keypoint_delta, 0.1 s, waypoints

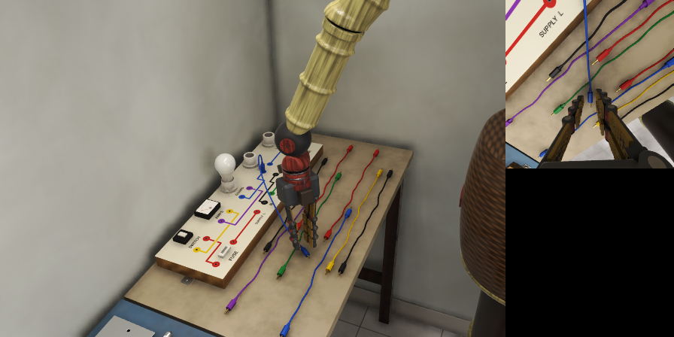R 49 833 930, 4 100 -9, 91 0 40, 25. Base. Camera 878, -5 55 83, 100 9 0

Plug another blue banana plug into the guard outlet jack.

R502505499 B500500500
